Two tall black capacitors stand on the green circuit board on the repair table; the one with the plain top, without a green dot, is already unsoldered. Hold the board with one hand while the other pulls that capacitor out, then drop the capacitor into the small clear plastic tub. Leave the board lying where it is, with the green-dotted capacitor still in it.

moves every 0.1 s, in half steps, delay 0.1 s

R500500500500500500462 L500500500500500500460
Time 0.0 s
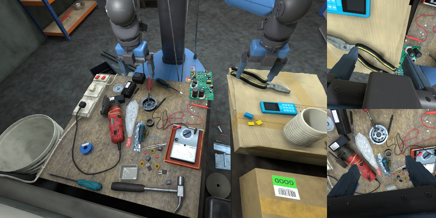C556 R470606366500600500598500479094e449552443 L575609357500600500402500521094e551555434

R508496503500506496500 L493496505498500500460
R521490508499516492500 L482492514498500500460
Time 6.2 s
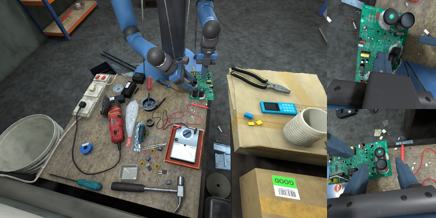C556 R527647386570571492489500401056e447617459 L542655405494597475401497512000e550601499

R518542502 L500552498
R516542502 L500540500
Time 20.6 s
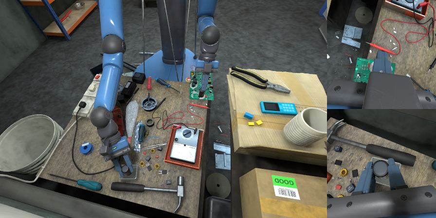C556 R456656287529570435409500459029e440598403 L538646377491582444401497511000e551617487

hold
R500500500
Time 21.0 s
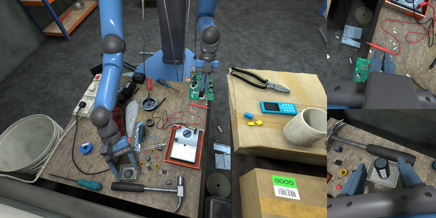C556 R456656287529570435409500459064e440598403 L538646377491582444401497511015e551617487

hold
hold
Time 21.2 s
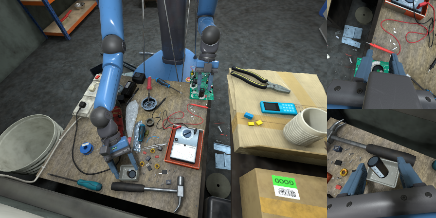C556 R456656287529570435409500459064e440598403 L538646377491582444401497511040e551617487

R498490502
R497474508
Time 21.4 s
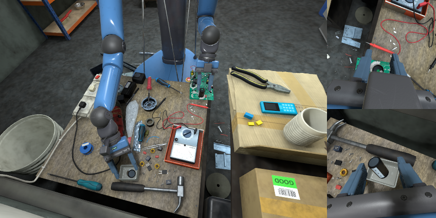C556 R456656287529570435409500459064e440598403 L538646377491582444401497511040e551617487

R494458515
R489444523
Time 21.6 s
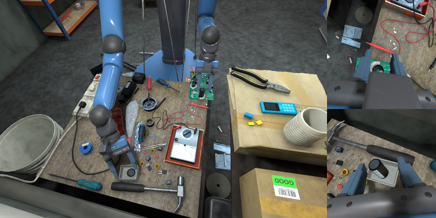C556 R455654287529570435409500459064e440600404 L538646377491582444401497511040e551617487

R484436534
R479434546
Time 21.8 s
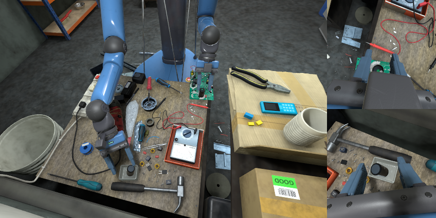C556 R454647290529570435409500459064e440603408 L538646377491582444401497511040e551617487

R478440550
R479448548
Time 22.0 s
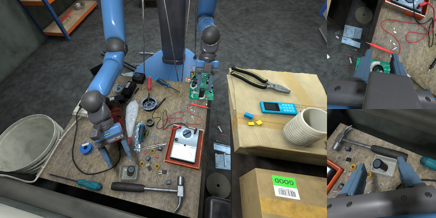C556 R452640295529570435409500459064e439607412 L538646377491582444401497511040e551617487

R482460540
R487472531
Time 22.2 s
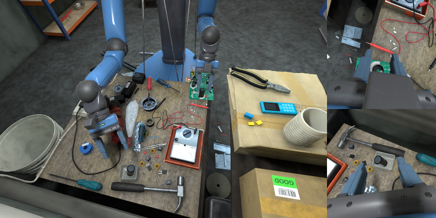C556 R449634300529570435409500459064e438610416 L538646377491582444401497511040e551617487

R492484519
hold
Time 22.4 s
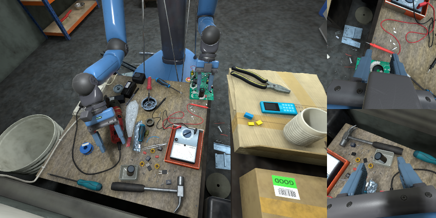C556 R448631304529570435409500459064e437612419 L538646377491582444401497511040e551617487

hold
hold
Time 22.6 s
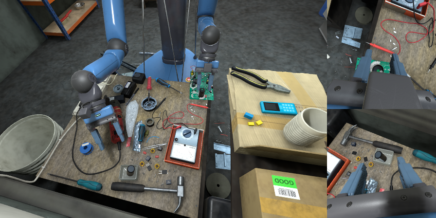C556 R447630305529570435409500459064e437612419 L538646377491582444401497511040e551617487

hold
R500498500
